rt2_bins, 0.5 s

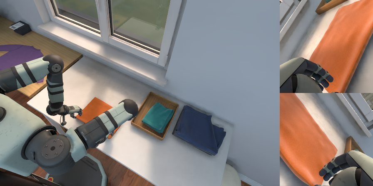R 331 -161 42, 8 0 -100, 100 1 8, 17, tips 12 24 105, 17 53 105, 4 54 105, -11 53 102. L 334 87 43, 1 2 -100, -95 31 0, 20, tips 12 -23 104, 17 -55 105, 3 -55 105, -10 -56 102. Base. Camera 57 -481 1028, 55 25 -80, 50 -86 7

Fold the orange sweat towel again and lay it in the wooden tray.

0 141 141 140 127 133 151 128 128 120 128 128 136 128 128 136 127 128 136 128 130 128 136 128 127 108 128 128 134 128 128 122 127 128 122 127 128 121 128 128 128 128
